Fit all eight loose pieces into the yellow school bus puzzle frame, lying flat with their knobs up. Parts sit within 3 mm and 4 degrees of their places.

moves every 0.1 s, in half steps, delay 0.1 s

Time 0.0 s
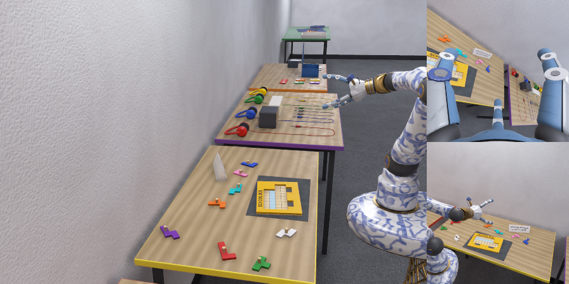C521 R614613658418533547540474588142t500418647i571541647m429541647e661581548

hold
R500494500
R500480500e500482500
R500464500e500464500
R500452500e500454500
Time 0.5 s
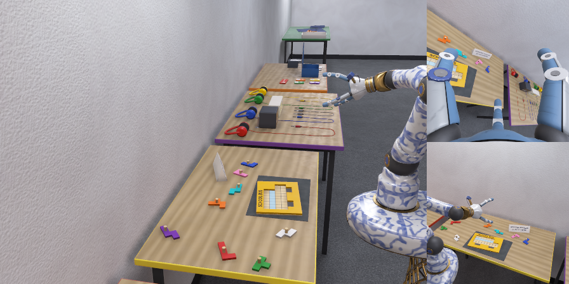C521 R614610658418533547540474588142t500418647i571541647m429541647e661580548

R500452500e500456500
R500458500e500456500
R500472500e499462502
Re499480502
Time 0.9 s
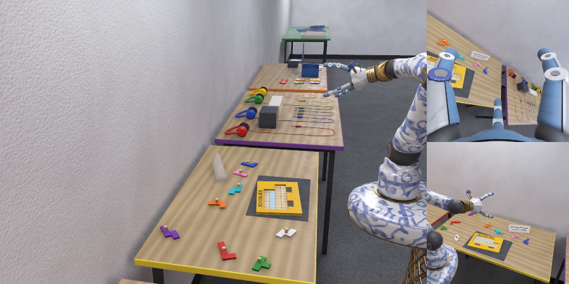C521 R614600658418533547540474588142t500418647i571541647m429541647e661569548

hold
hold
hold
hold
R500498500 B501501500
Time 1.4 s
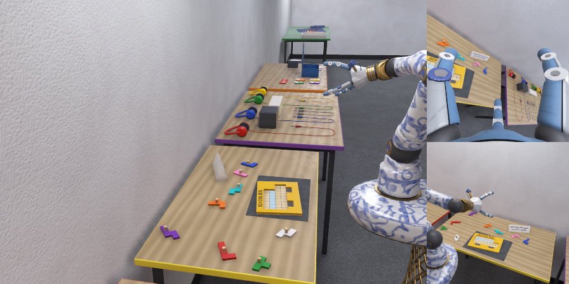C521 R614600657418533547540474588142t500418647i571541647m429541647e660568548

B508506500
B519515500
B530524500
B537530500
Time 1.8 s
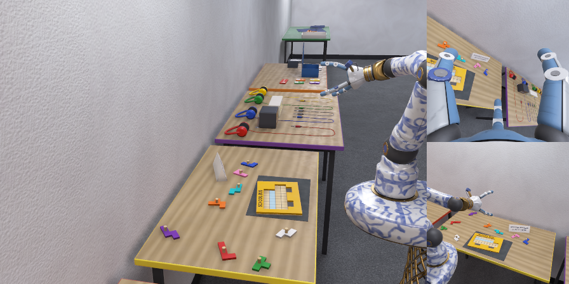C521 R608600655418533547540474588142t500418647i571541647m429541647e656568546

B539533500
B538531500
B534527500
B524520501
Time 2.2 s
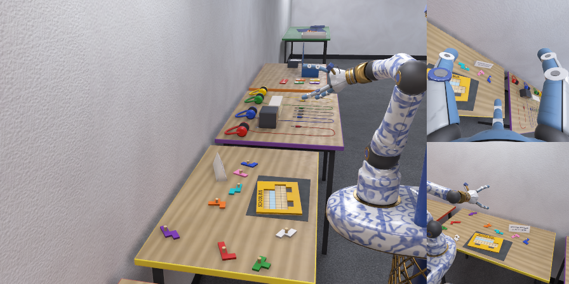C521 R588600645418533547540474588142t500418647i571541647m429541647e637568537

B513511500
hold
hold
R501500503
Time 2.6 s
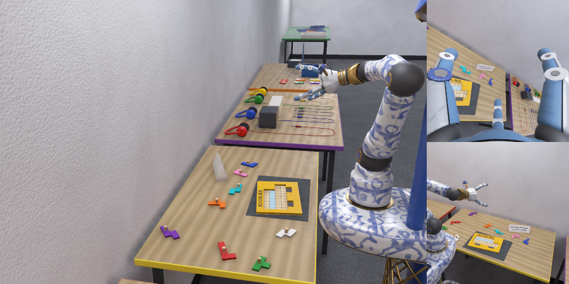C521 R583600643418533547540474588142t500418647i571541647m429541647e629568534

hold
hold
hold
hold
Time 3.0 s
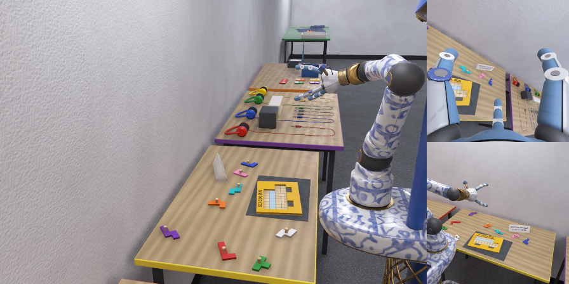C521 R583600643418533547540474588142t500418647i571541647m429541647e630568534

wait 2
R501498498497496503500
R500496496493492506500
R499494493490486509500e503486528
R489498491484478506500
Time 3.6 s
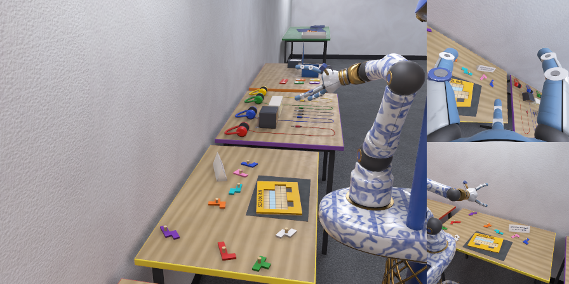C521 R583599642415532542537478590142t500418647i571541647m429541647e630567537

R468514488482468497500e520476559
R445532485483464484500e530476567
R432544481485460474500e529476574
R423552476489456469500e519478582
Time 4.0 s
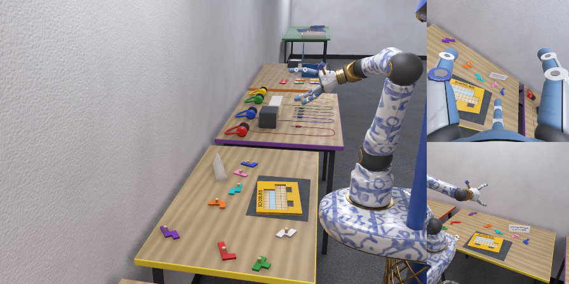C521 R576603639410539521518488598142t500418647i571541647m429541647e634563546

R413560469492452464500e507482590
R407566462495450461500e492486595
R403572452500448459500e474490596
R403574443504446460500e455496589
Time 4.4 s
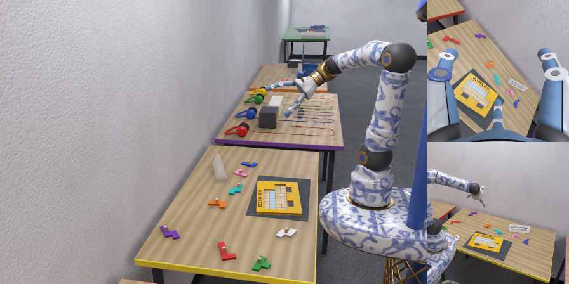C521 R559616632422562488481495598142t500418647i571541647m429541647e635559565

R400576433509444460500
R397580425515444461500
R399580415521444466500e408516547
R400580404524444469500e397524527
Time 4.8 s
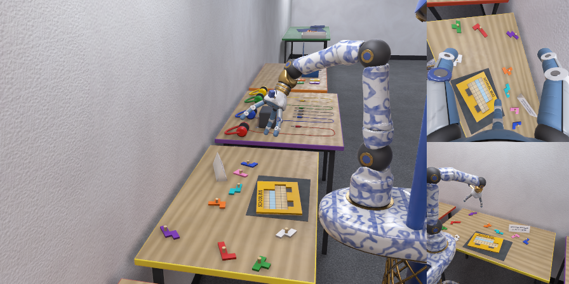C521 R539633618454582467442501582142t500418647i571541647m429541647e622559583

R406578394526446474500e395528507
R411578388528448480500e398534489
R420572383529450484500e403536471
R430568380529452489500e413538460
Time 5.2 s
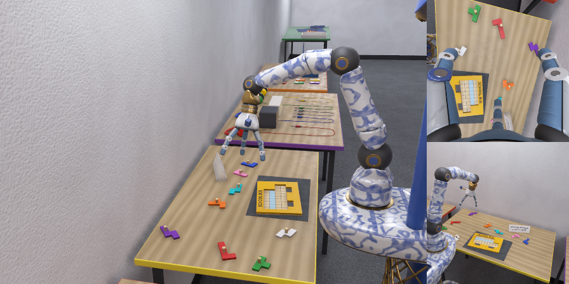C521 R520650596486595472415503553142t500418647i571541647m429541647e600565586

R441562385527456494500e426536450
R452556390523462497500
R462546401520468498500
R473538416517472501500
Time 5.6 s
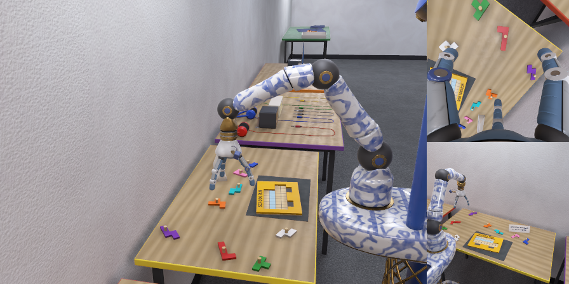C521 R506666570500600490402502520142t500418647i571541647m429541647e580575573

R480532430513478501500
R489522450508484501500
R493512471506490502500
R498504488
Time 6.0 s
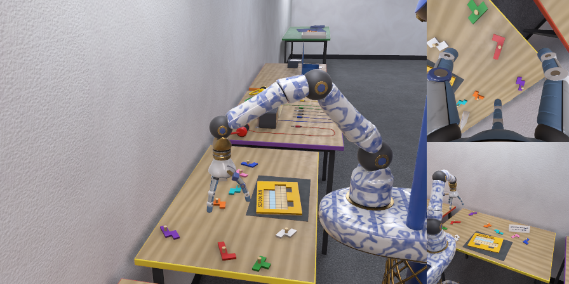C521 R502671558501600499400501506142t500418647i571541647m429541647e576579567

hold
hold
hold
hold
R500508500t500505500i496498500m504498500
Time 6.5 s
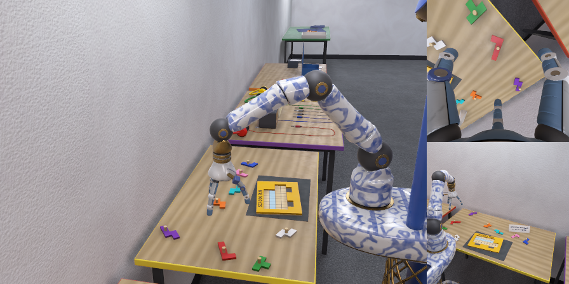C521 R502672556500600500400500504142t500418647i571541647m429541647e576579566

R500518500t500511500i491495500m509495500
R500528500t500512500i490494500m510494500
R500536500t500510500i491495500m509495500
R500544500t500507500i491495500m509495500
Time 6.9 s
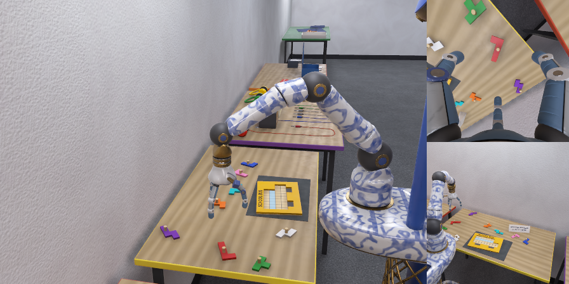C521 R502677556500600500400500504126t500429647i561535647m439535647e575580566

R500550500t500505500i491495500m509495500
R502552501t500505500i491495500m509495500
R501550503t500506500i491495500m509495500
R499550502t500507500i491494500m509494500
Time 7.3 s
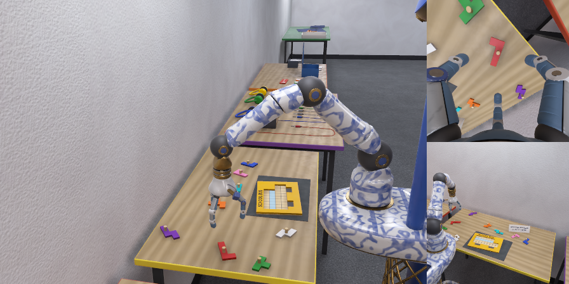C521 R502687556500600500400500504105t500437647i551530647m449530647e572583566

R500550500t500508500i491494500m509494500
R501550498t500508500i490494500m510494500
R500550500t500508500i490494500m510494500
R500548500t500508500i490494500m510494500
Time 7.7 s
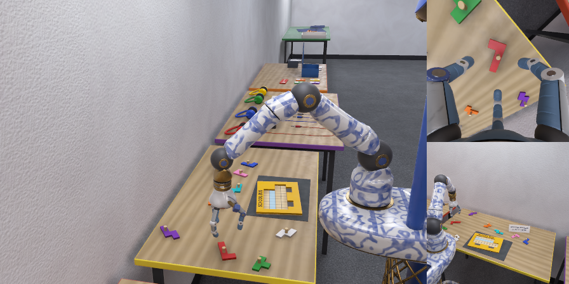C521 R502700556500600500400500504079t500447647i539522647m461522647e566589565

R502546501t500508500i489494500m511494500
R502538501t500510500i489494500m511494500
R500530500t500512500i489494500m511494500
R500518500t500512500i488494500m512494500
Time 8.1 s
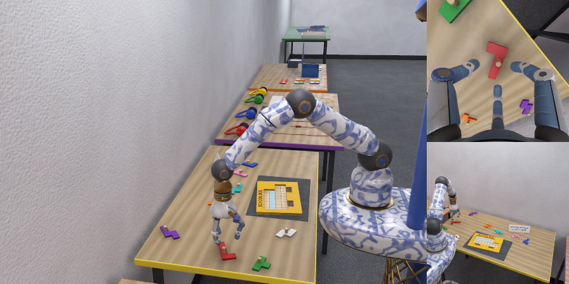C521 R502708556500600500400500504053t500459647i527515647m473515647e563593565

R500510500t500513499i494497499m506497499
Rt500513499i494497499m506497499
Rt500513500
Rt500502499i495497498m505497498
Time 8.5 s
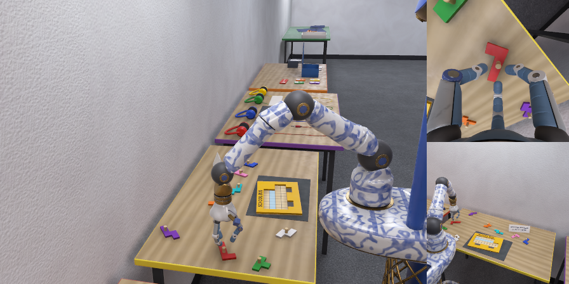C521 R502709556500600500400500504033t500473646i520512646m480512646e563594565

Rt500508496i485491493m515491493
R500502500t500503500i500499501m500499501
R501514498t500508498i495497498m505497498
R502528494t500496503i507504504m493504504
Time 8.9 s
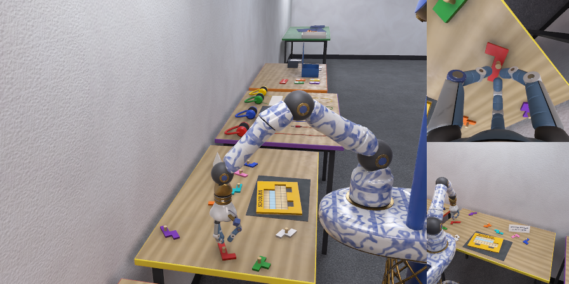C521 R502710556500600500400500504016t500480645i512507644m488507644e563594565

R502532494t500498501i503502501m497502501
R501530498t500499501i502501502m498501502
R500522500t500504500i497499501m503499501
R500516500i497499501m503498501
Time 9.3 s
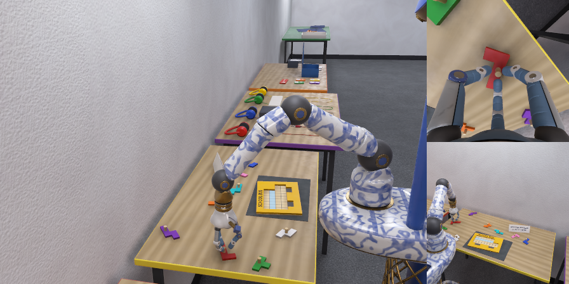C521 R502717555500600500400500504020t500480646i515508646m485508646e560598564

Rt500504500i496498500m504498500
Rt500504501i496497500m505497500
Rt500504501i496497500m505497500
Rt500504500i496497500m505497500
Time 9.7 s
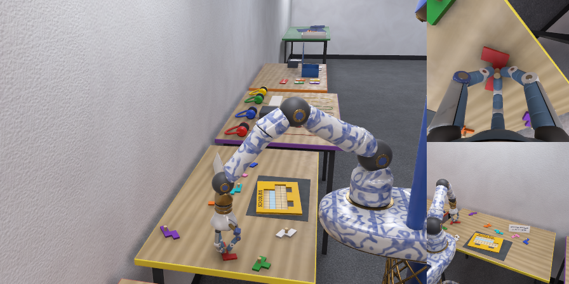C521 R502718555500600500400500504012t500484647i511507647m489506647e560599564

Rt500503498i496498497m504498497
Rt500509495i489494493m511494493
Rt500514492i482490487m517490487
Rt500515492i482489488m518489487
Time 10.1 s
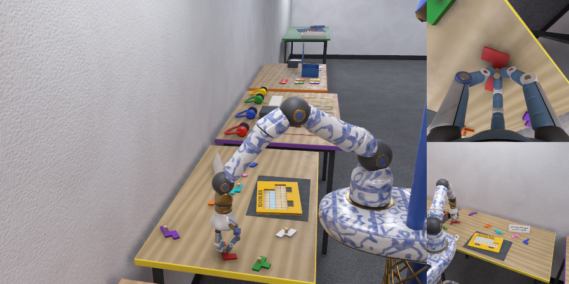C521 R502718555500600500400500504008t500486646i510506646m491505646e560599564

Ri483490489
Rm516491490
hold
R500498500
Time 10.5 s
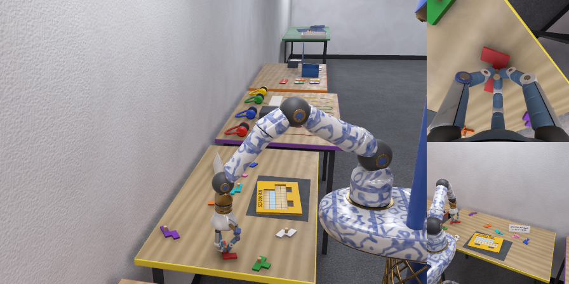C521 R502718555500600500400500504005t500487646i508505645m492505645e560599564

R500482500
R503464503500498500500
R517456521500490500500
R533458540500480500500
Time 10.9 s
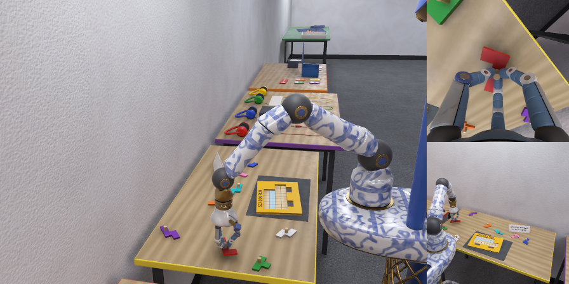C521 R502713556500600500400500503005t500487646i508505645m492505645e561596564

R547470557500470500500
R556484568501464498500
R559494571501462498500
R559498571501464498500
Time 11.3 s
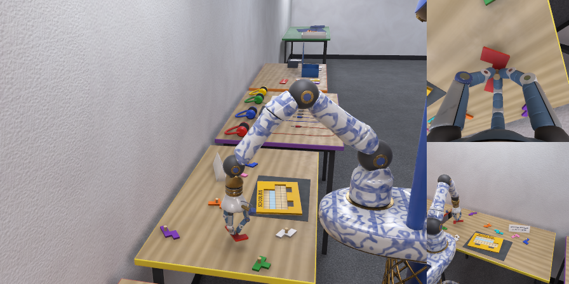C521 R513708569499600500402500480005t500487646i508505645m492505645e568587572

R559500571501464498500i485490490m515490490
R559500571501462498500
R559500569500462500500
R559498571500462500500
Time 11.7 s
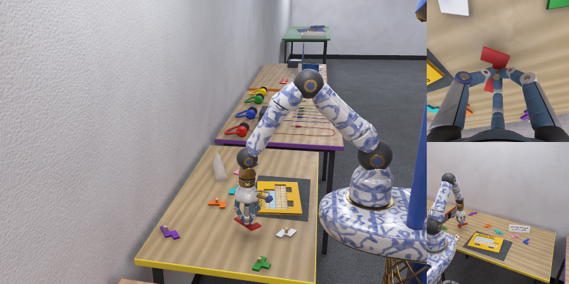C521 R527708585499600500413499450005t500487646i508505645m492504645e576580586

R560498572501462498500
R559500571501462498500
R559500571501464498500
R560500572501464498500
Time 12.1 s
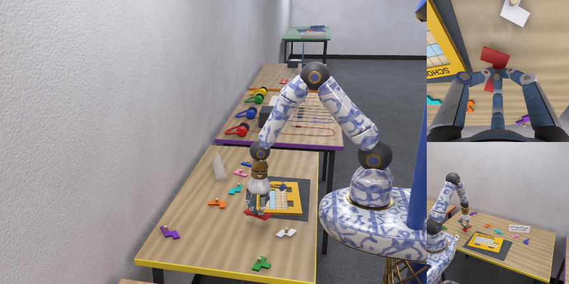C521 R538708599499600500428500431005t500487646i508505645m492504645e582577594

R559500571500462500500
R557498570500462500500
R558498568501464498500
R554500562501466498500
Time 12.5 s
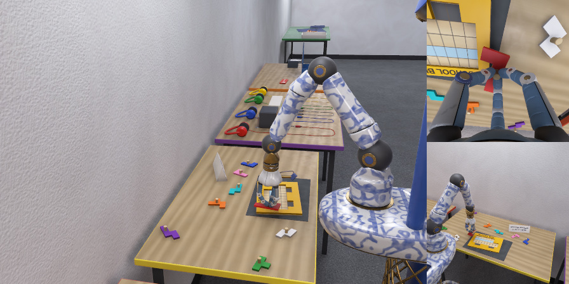C521 R551708614499600500450499414005t500487646i508505645m492504645e590575604

R544500554501472498500
R536500544500478500500
R523500527500486500500
R513500514503492499500
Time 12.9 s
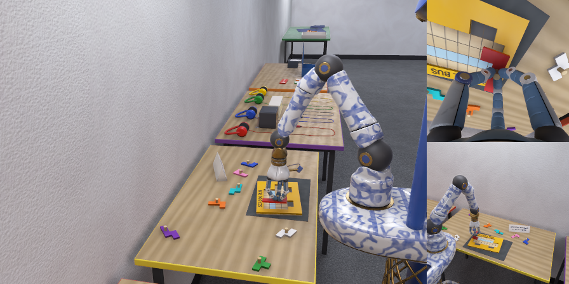C521 R560708625500600499467499405005t500487646i508505645m492504645e598575612

R507500505503496499500
R502498501t500515492i486489490
hold
hold
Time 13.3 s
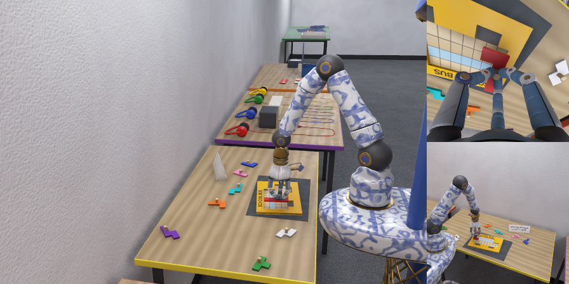C521 R561708626500600500470500405005t500487646i509504645m492504645e599575612

R497516501500500491500
R497530501500500485500
R497532501501500487500
R500524500m514490491
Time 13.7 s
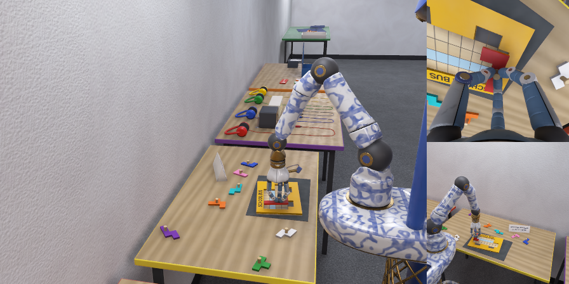C521 R561712626507600500470502405005t500486646i509504645m492504645e595578614

R500518500
R500514500
R496508500
R496504500
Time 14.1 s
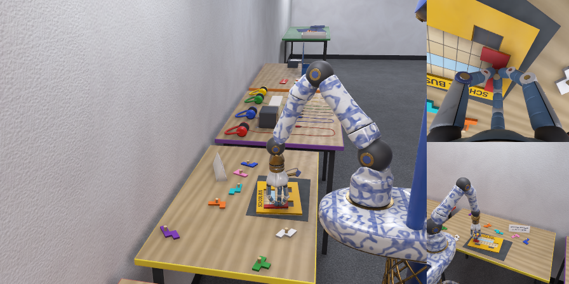C521 R560716626508600501470503405005t500486646i509504645m492504645e591581615

R500504500501500507500
R503504499503500514500
R504504495502500512500
R505504493
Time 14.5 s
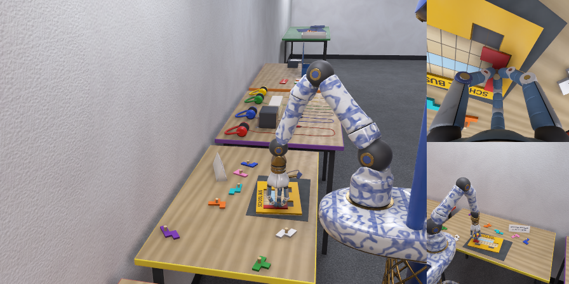C521 R560717626501600502470502405005t500486646i509504645m492504645e592580614

R502506496
R501506498
hold
Ri486490491m513490490
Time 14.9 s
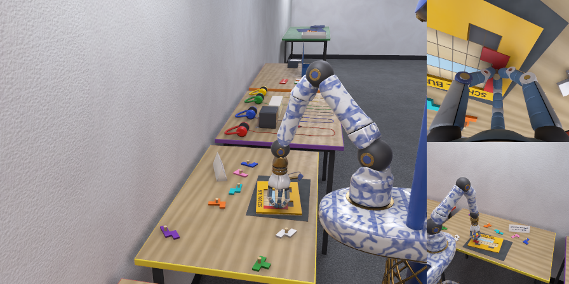C521 R560717625501600502470502405008t500485646i509505646m491505646e591580614

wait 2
Rt500508496i493495496m507495496
Rt500499500i499500500m500500501
Ri501500500m499500500
R500502500t500499500i501501500m499501500
Rt500498499i502501499m499501499
Rt500498500i502501500m498501500
Rt500494500i507504500m492504500
Rt500496501i506504501m493504501
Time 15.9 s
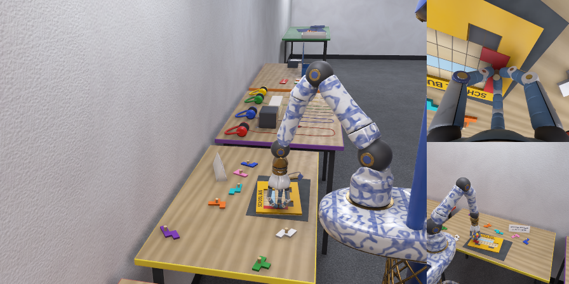C521 R560718625501600502470502405011t500483646i511506645m490506645e591581614

Rt500498501
hold
R500490500
R500474500
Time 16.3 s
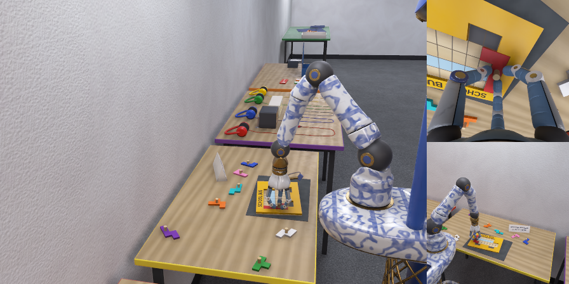C521 R560718625501600502470502405023t500480647i517509646m483509646e591581614

R486462496499500502500m499501500
R462460488498502504500
R436468481497506507500
R415482474498508510500
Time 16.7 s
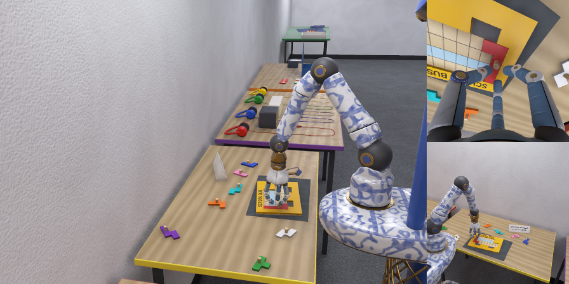C521 R557711624499600501469501405024t500480647i517509646m483510646e595577612

R404494469497508512500
R401498468497508512500
R402500471497508512500
R404500469499508513500
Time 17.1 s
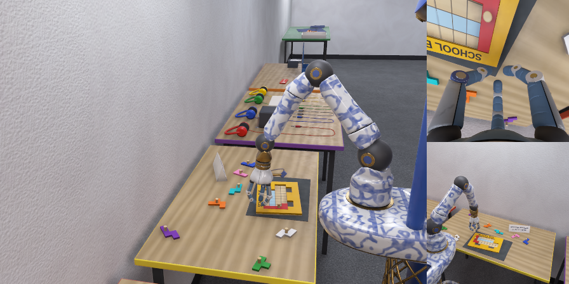C521 R537709618492600500464497407024t500480647i517510646m482510646e588580610

R402500469499508513500
R402500469499508513500
R400500470499508513500
R402500469499508513500
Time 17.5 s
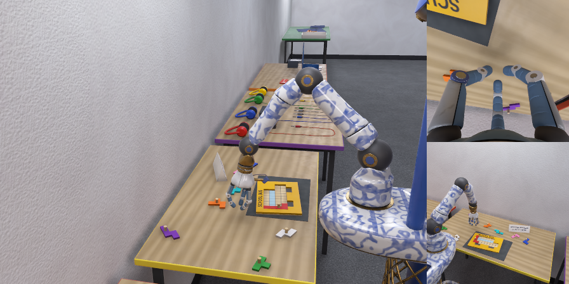C521 R516709611484599499459493409024t500480647i517510646m482510646e579586607

R402500469499508513500
R403500471499508513500
R402500471501508513500
R402500469501508513500
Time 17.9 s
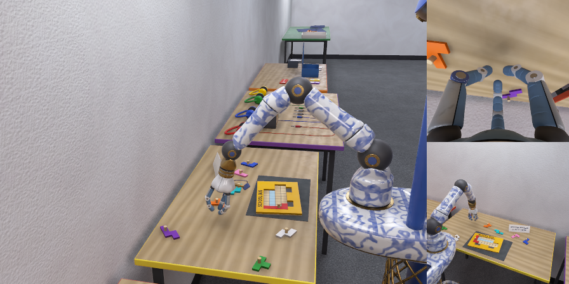C521 R492709604476597500453488412024t500480647i517510646m482510646e567595601

R402500469501508513500
R403500471501510513500
R405500472501508513500
R408500471501508513500
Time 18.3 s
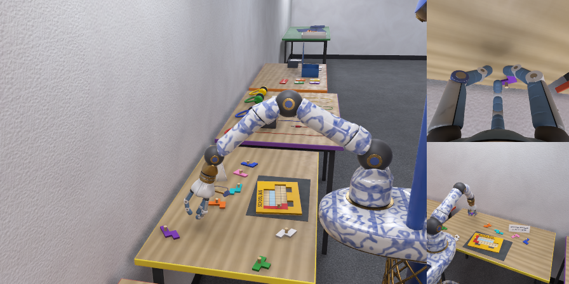C521 R474709598468595501449484415024t500480647i517510646m482510646e560603596

R418500473502508512500
R433500478500506511500
R452500486500504509500
R470500494
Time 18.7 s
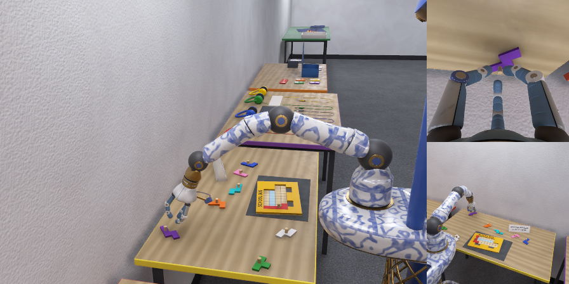C521 R456709592462592503446481418024t500480647i517510646m482510646e553615590

R484500497
hold
hold
hold
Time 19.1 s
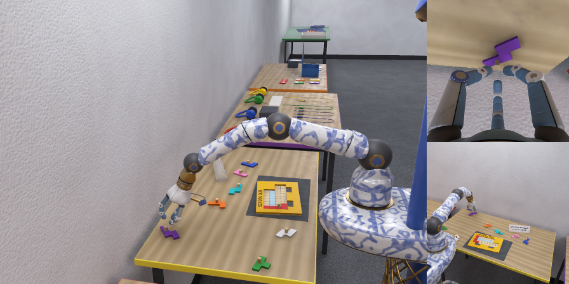C521 R452709591460592504446480418024t500480647i517510646m482510646e551619588

hold
R494516504
R487534505500502500500
R483540504
R484536502t500504499i499499500m502499500
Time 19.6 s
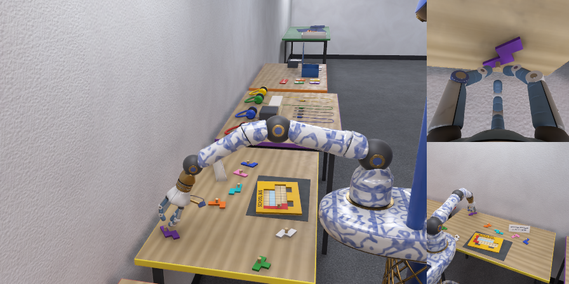C521 R450713592460592504445480419024t500480647i517510646m482510646e550626588

R488526502t500506499i497498500m504498500
R493518501t500506500
Rt500504500i497498500m504498500
Rt500504500i496498500m504498500
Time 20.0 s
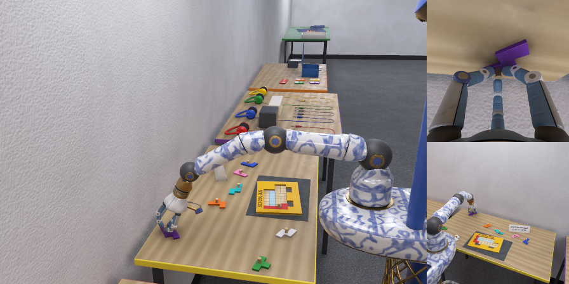C521 R448718593460592504445480419017t500485646i515508646m485509646e549632587

R500500500t500505500m504498500
Ri496498500m504498500
Rt500500499i499500499m501499499
Rt500505497i492495496m508495495
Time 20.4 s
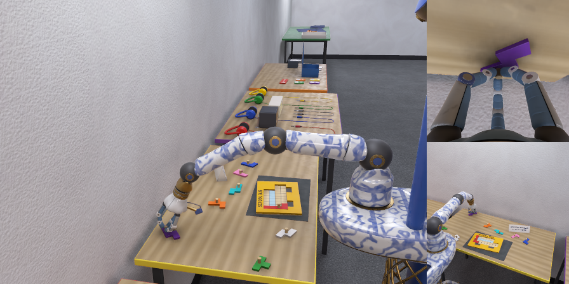C521 R448718593460591504445480419010t500489647i512507647m488507647e549632587

Rt500511493i486492491m515491490
Rt500514492i482490489m519489488
Rm518490489
hold
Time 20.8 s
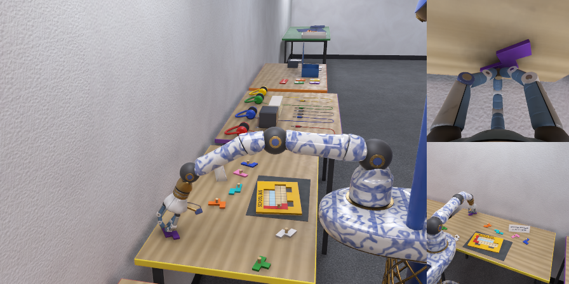C521 R448718593460591504445480419007t500490645i511506645m489506646e549632587

Rm517491489
R500496500
R500480500
R504464502
